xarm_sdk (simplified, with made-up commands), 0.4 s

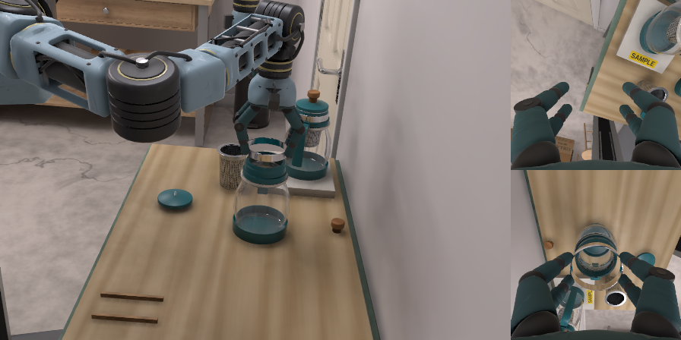R 490 -253 1045, 0 0 -100, -97 25 0, 62, tips 19 -38 131, 19 40 131, -19 41 131, -19 -40 131. L 531 120 1073, 0 0 -100, 6 -100 0, 72, tips 19 44 131, 19 -44 131, -19 -44 131, -19 44 131. Base. Camera 198 -1146 1474, 26 85 -46, 96 -25 7
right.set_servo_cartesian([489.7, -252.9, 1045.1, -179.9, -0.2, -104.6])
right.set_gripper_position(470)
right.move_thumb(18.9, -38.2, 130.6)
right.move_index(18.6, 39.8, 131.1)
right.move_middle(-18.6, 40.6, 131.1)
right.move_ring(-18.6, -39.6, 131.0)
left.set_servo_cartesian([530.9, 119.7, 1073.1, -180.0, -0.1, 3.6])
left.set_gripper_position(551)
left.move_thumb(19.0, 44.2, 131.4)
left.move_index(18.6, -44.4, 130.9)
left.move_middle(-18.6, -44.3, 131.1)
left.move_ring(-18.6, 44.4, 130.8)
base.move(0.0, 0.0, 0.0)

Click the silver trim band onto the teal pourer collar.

right.set_servo_cartesian([490.2, -252.9, 1036.8, -179.9, -0.2, -104.6])
right.set_gripper_position(357)
right.move_thumb(18.2, -28.0, 129.6)
right.move_index(18.6, 21.8, 129.1)
right.move_middle(-18.6, 23.5, 129.1)
right.move_ring(-18.6, -24.3, 129.1)
left.set_servo_cartesian([530.8, 119.7, 1073.1, -180.0, -0.1, 3.6])
left.set_gripper_position(548)
left.move_index(18.6, -44.5, 130.9)
left.move_middle(-18.6, -44.6, 131.1)
left.move_ring(-18.6, 44.5, 130.8)
